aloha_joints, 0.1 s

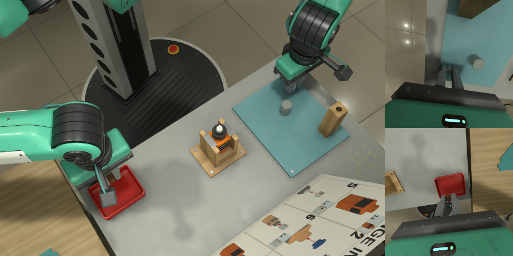R joints 123 90 -126 135 -92 88 -120, 365 -402 99, 0 1 -100, -26 -97 -1, 14. L joints 95 23 -110 108 -91 71 -111, 503 38 23, 0 -1 -100, -25 -97 1, 14. Torso joints 561. Camera 681 -474 856, -31 30 -90, 76 65 -4
[1.662, 0.402, -1.914, 1.882, -1.581, 1.241, -1.933, 0.13, 2.155, 1.575, -2.197, 2.364, -1.598, 1.540, -2.089, 0.13, 0.561]

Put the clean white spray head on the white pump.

[1.668, 0.402, -1.910, 1.884, -1.576, 1.247, -1.932, 0.00, 2.156, 1.575, -2.196, 2.364, -1.597, 1.541, -2.089, 0.00, 0.561]
